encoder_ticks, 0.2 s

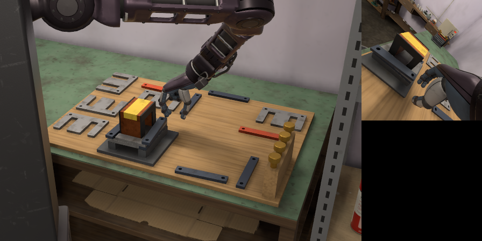R joints 1 89 -44 95 138 -34 -92, 325 -386 70, 0 0 -100, 54 84 0, 28, tips 12 19 105, 20 60 105, 6 60 106, -8 34 56, -18 32 50. Torso joints 744. Base. Camera -756 -202 700, 85 -15 -51, -17 -98 1
2057,3056,1550,3129,3621,1667,998,28,12,19,105,20,60,105,6,60,106,-8,34,56,-18,32,50,744,0,0,2048

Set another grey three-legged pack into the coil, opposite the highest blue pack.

2074,3074,1565,3131,3614,1639,1027,28,12,19,105,20,60,105,6,60,106,-8,34,56,-18,33,50,744,0,0,2048
